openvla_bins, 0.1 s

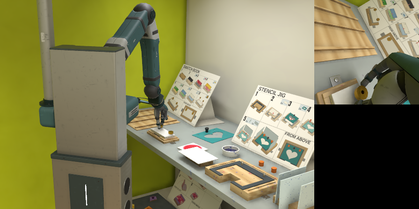R 19 104 1987, 0 96 28, 49 -24 84, 16, tips 11 24 124, 19 66 125, 6 45 70. Base. Camera 683, 0 -96 -27

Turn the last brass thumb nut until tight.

128 128 128 128 128 128 19 126 130 128 130 126 128 128 128 128 128 128 128
